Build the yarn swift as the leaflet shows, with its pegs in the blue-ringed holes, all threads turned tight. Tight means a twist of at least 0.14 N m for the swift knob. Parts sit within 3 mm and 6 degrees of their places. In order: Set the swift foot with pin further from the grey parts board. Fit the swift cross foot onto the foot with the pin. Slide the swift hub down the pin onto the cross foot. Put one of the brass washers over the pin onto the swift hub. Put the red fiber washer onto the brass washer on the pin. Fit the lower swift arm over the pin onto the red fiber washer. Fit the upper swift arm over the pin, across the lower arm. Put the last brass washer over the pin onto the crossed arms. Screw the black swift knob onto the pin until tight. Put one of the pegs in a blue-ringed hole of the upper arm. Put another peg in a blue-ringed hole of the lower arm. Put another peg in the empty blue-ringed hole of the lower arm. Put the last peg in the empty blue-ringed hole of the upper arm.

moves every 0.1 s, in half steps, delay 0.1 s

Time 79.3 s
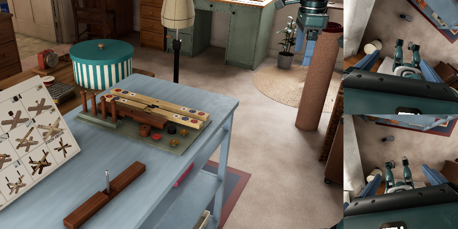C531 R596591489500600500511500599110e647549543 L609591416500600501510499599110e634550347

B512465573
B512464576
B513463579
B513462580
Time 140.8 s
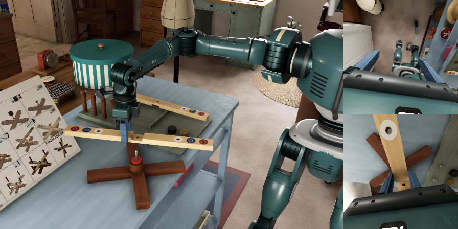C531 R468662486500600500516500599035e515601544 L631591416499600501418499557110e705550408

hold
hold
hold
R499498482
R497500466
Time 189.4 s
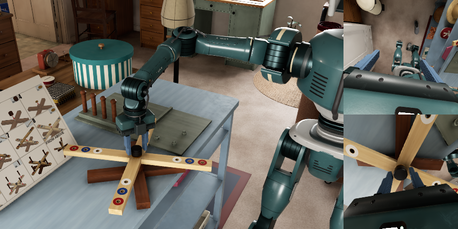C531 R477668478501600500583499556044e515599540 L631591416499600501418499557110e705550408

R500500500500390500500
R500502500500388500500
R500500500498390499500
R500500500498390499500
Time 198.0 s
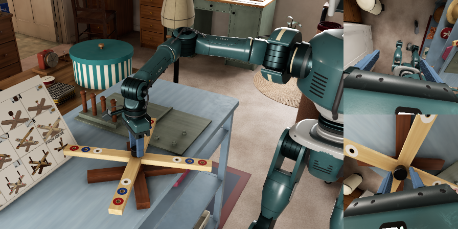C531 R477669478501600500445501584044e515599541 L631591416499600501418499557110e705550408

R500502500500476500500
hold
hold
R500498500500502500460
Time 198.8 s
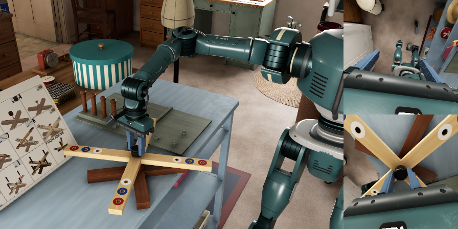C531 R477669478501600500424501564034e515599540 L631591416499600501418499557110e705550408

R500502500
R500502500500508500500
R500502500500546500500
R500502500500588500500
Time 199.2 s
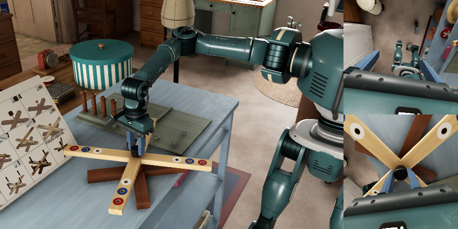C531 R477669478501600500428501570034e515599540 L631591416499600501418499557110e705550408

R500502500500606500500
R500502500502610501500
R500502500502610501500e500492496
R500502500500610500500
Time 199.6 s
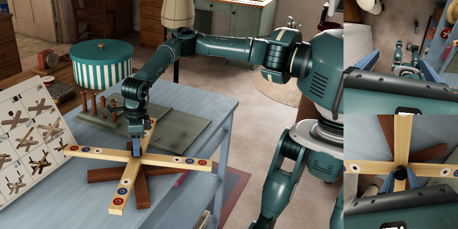C531 R477669478500600500499500600034e515599541 L631591416499600501418499557110e705550408

R499502502500612500500
R500502500501612498500
R500502500501612498500
R500502500501612498500
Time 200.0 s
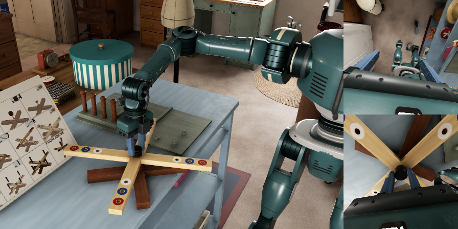C531 R477669478500600499573500568034e515598541 L631591416499600501418499557110e705550408

R500502500501610498500e501494498
R500502500501610498500
R500502500501610498500
R500502500501610498500
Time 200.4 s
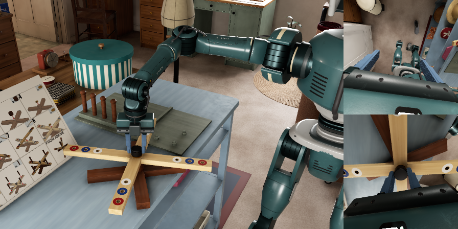C531 R477669478500600500600500491034e515598540 L631591416499600501418499557110e705550408

R500502500499610497500e499498497
R500502500499612497500
R500502500501612498500
R500502500501610498500
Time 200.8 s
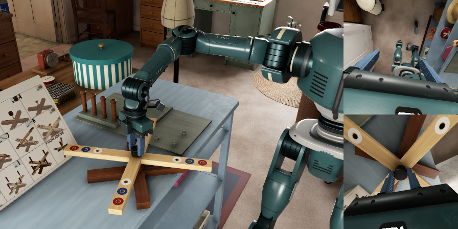C531 R477669478500600500560500420034e515598540 L631591416499600501418499557110e705549408

R500502500498610499500e500496500
R500502500498610499500
R500502500500610500500
R500502500500610500500
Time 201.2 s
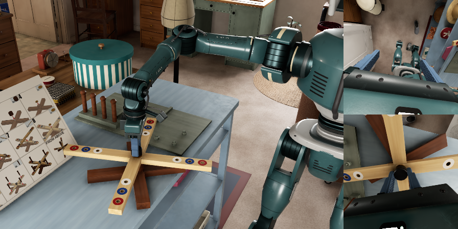C531 R477669478500600500481500402034e515597540 L631591416499600501418499557110e705549408

R500500500500610500500e501492498
R500500500500612500500
R500500500500612500500
R500500500500612500500
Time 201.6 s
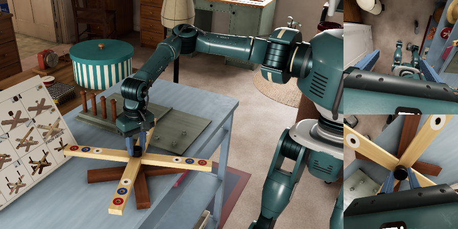C531 R477669478501600500415501448034e515596540 L631591416499600501418499557110e705550408

R500500500500610500500
R500500500500602500500
R500500500500564500500
R500500500500522500500e502492501
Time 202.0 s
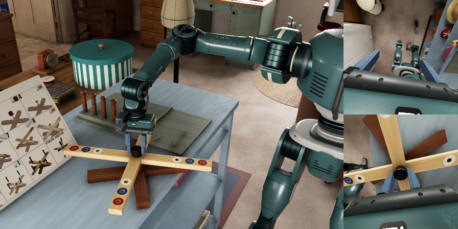C531 R477669478501600500402501521034e515597540 L631591416499600501418499557110e705550408

hold
hold
R500500500500500500510
hold
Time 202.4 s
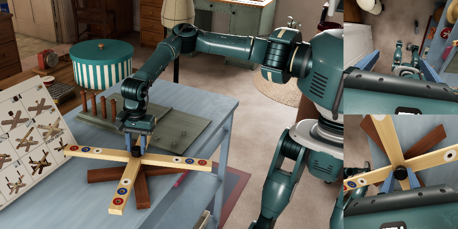C531 R477669478501600500403501525034e515596539 L631591416499600501418499557110e705550408

hold
hold
R500500500500492500500
R500500500500456500500
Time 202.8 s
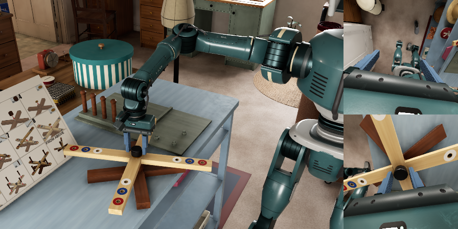C531 R477669478501600500403501525044e515596539 L631591416499600501418499557110e705550408

R499500502499416502500
R499500502499398502500
R500500500500396500500
R501500498500394500500
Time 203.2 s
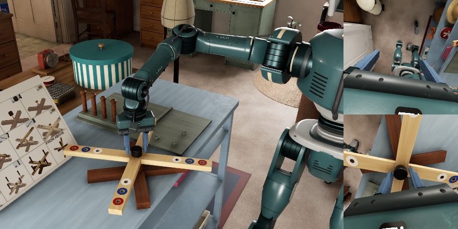C531 R477669478500600500407500464044e515597540 L631591416499600501418499557110e705550408

R501500498500394500500e501494498
R500500500500394500500
R500500500500394500500
R500500500500394500500
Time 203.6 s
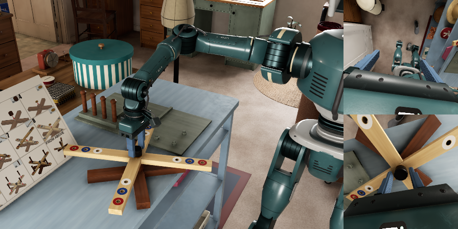C531 R477669478501600500460500408044e515597540 L631591416499600501418499557110e705550408

R500500500500394500500
R500500500500394500500
R500500500500394500500e500500500
R500500500500394500500
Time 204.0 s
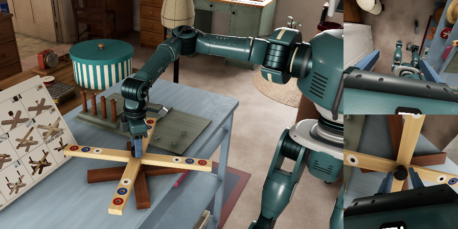C531 R477669478501600500538500408044e515598540 L631591416499600501418499557110e705550408

R500500500498394499500
R500502500498396499500
R500500500500396500500e502494501
R500500500500394500500
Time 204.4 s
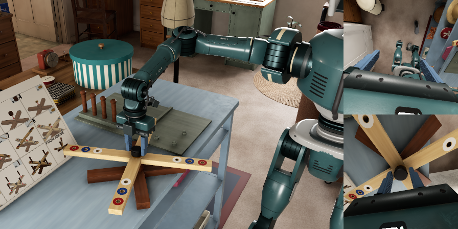C531 R477669478501600500593499463044e515598540 L631591416499600501418499557110e705550408

R500498500500394500500
R500500500500394500500
R500500500500402500500
R500500500500438500500
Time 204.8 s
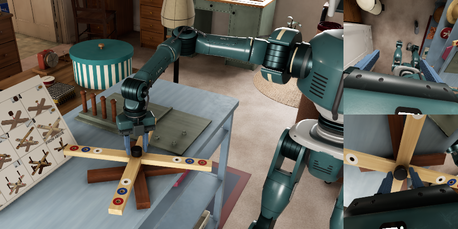C531 R477669478501600500592499540044e515598540 L631591416499600501418499557110e705550408

hold
hold
hold
R500502500500500500460
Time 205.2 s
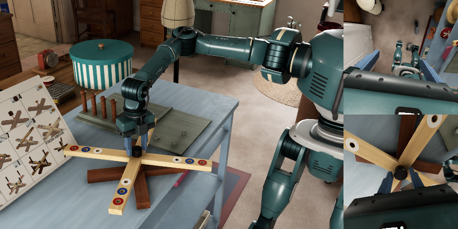C531 R477669478501600500583499556044e515599540 L631591416499600501418499557110e705550408

R500500500500500500460
R500500500500500500462
hold
R500504500
R500508500
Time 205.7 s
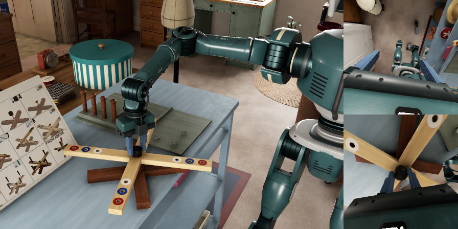C531 R477669478500600500583499556034e515599540 L631591416499600501418499557110e705550408

R500512500500524500500
R500512500500568500500e502494501
R499512502500598500500
R499512502500606500500
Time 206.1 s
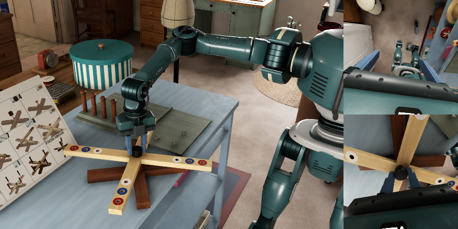C531 R477669478501600500596499526034e514598540 L632591416499600501418499557110e705550408

R499512502500606500500
R500512500500608500500
R500512500500608500500
R500512500500610500500e500498500
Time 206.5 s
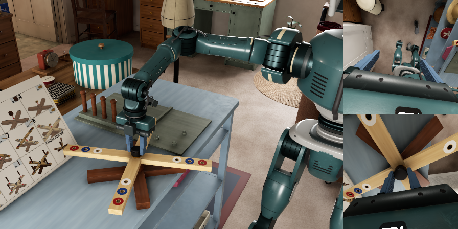C531 R477669478501600500586499450034e515598540 L632591416499600501418499557110e705550408

R499512502500608500500e499496497
R500512500500608500500e499498497
R500512500500608500500e499502497
R500512500500608500500e499502497
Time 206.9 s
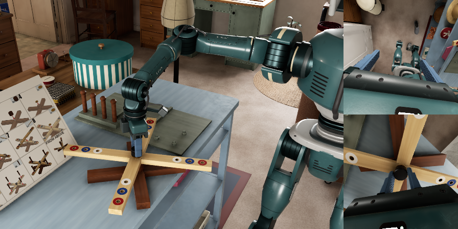C531 R477669478500600500523500403034e515597540 L632591416499600501418499557110e705550408

R502510501501584498500e499502497
R502510501501542498500
R500510500500514500500
hold
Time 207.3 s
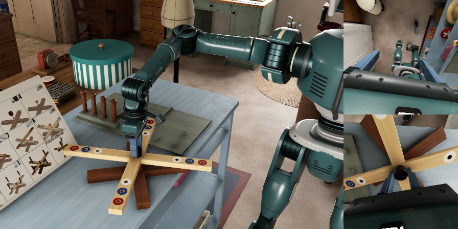C531 R477669478500600500477500403034e515597540 L631591416499600501418499557110e705550408

hold
R500510500501504498513
hold
hold
R500500500
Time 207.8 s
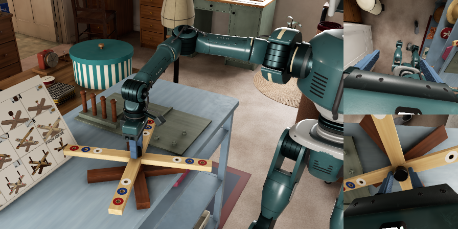C531 R477671478501600500476500403046e515597540 L631591416499600501418499557110e705550408

hold
hold
hold
R500484500
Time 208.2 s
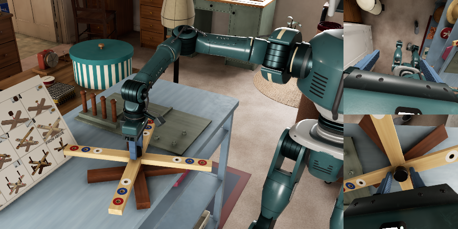C531 R477671478501600500475500403047e515597540 L631591416499600501418499557110e705550408

R500466500
R500452500
R500448500
R500454500
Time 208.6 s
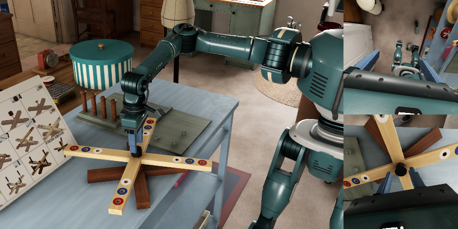C531 R477663478501600500475500403047e515596541 L631591416499600501418499557110e705550408

R500468500
R500484500
hold
R500500500
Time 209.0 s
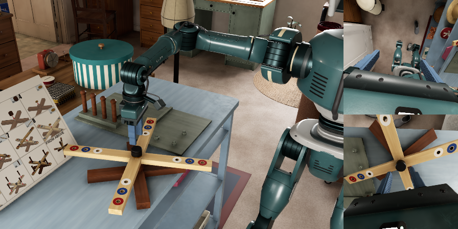C531 R477657478501600500475500403047e515594541 L631591416499600501418499557110e705550408

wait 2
B499496504
B497488512
B496480520
B495474526
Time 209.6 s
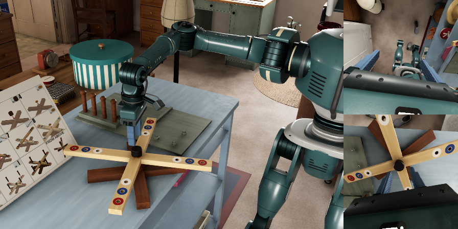C531 R476657476501600500477500403047e513594541 L631591418499600501417499555110e705550410

B495470530
B494470531
B494472528
B495477523
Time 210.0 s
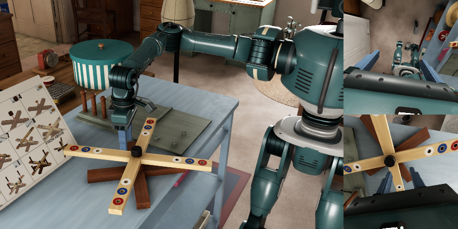C531 R469657471501600500486500401047e501594538 L629591427499600501412499548110e704550425

B497484516
B499493508
hold
hold
